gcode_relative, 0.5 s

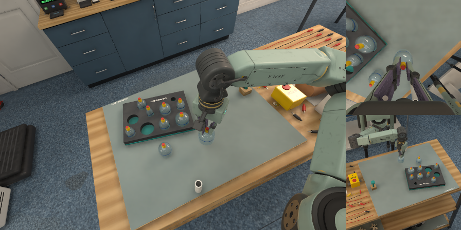R 545 124 136, 0 0 -100, -70 -71 0, 12. Base. Camera 296 252 624, 57 -5 -82, -25 -96 -11

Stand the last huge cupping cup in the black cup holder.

G91 G1 X52.4 Y88.5 Z42.6 A0.0 B0.0 C0.0 S0.0
